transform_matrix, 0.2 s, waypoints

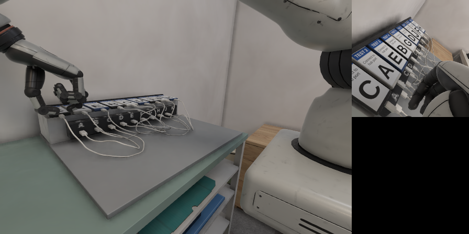R 665 273 117, -2 -5 -100, -1 -100 5, 4, tips 25 48 155, 26 85 157, 9 61 106, -14 57 93, -30 56 84. Base. Camera 123 427 254, 62 -74 -27, -76 -65 5
matrix: 1.000 -0.015 -0.018 0.665 -0.016 -0.998 -0.054 0.273 -0.017 0.054 -0.998 0.117; gripper: 0.004; thumb: 0.025 0.048 0.155; index: 0.026 0.085 0.157; middle: 0.009 0.061 0.106; ring: -0.014 0.057 0.093; little: -0.030 0.056 0.084
base: 0.000 0.000 0.000

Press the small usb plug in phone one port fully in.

matrix: 1.000 -0.017 -0.013 0.676 -0.017 -0.999 -0.047 0.274 -0.013 0.048 -0.999 0.105; ring: -0.014 0.058 0.093
